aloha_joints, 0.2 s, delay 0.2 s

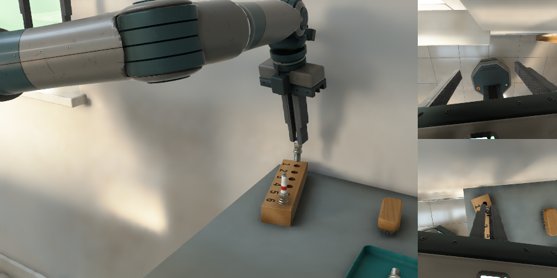R joints 33 103 -36 92 -83 73 -163, 447 -752 961, 24 -9 -97, -36 -93 0, 10. L joints 118 13 -87 93 -62 98 -98, 523 -21 1144, 0 0 -100, 0 -100 0, 128. Torso joints 629. Camera -474 -981 1328, 84 40 -37, 42 -91 -2
[2.059, 0.232, -1.516, 1.616, -1.085, 1.706, -1.710, 1.00, 0.577, 1.803, -0.631, 1.612, -1.454, 1.269, -2.851, 0.07, 0.629]

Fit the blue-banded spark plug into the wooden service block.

[2.059, 0.231, -1.516, 1.615, -1.085, 1.706, -1.711, 1.00, 0.668, 2.011, -0.886, 1.743, -1.348, 1.108, -2.784, 0.04, 0.628]
